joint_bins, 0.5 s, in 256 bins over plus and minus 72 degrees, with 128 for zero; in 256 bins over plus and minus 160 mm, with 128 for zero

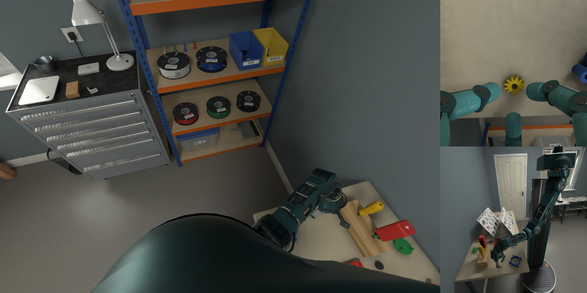R joints 63 26 66 -35 -71 -117, 243 -454 53, 0 0 -100, 50 87 0, 32, tips 0 -25 153, 21 12 152, -21 12 152. Torso joints 822. Base. Camera 100 -17 856, 55 -13 -82, -23 -97 0

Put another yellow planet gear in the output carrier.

128 130 111 124 140 137 56 128 128 128 128 128 128 128 128 128 128 128 128 128
